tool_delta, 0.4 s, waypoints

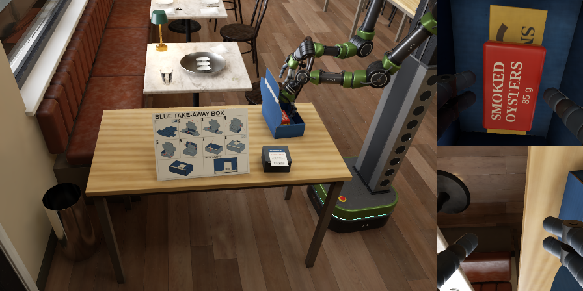R 401 1035 1818, -33 94 -7, 18 0 -98, 66, tips 0 -42 146, 12 41 146, -12 41 147. L 375 1113 1579, 0 100 0, -98 0 -19, 69, tips 0 44 145, 12 -43 146, -12 -43 147. Base. Camera 1173, 2 65 76, 100 -3 0

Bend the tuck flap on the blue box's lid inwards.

R500500500500500500501t500500500i500500500m500500500 L500465432500500500501t500500500i500500500m500500500 B500500500
